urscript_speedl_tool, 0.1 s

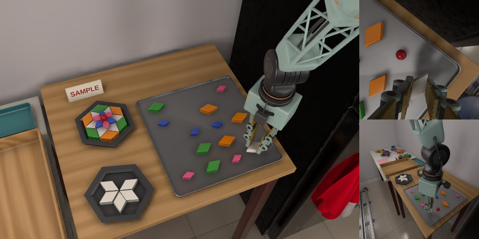R 274 961 620, 0 100 1, 79 1 -62, 26. Camera 1026, 3 81 59, 100 -4 0

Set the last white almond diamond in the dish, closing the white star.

speedl(in_tool([-0.161, -0.143, -0.029, -0.02, -0.02, -0.64]), a=5)
rq_move(220)
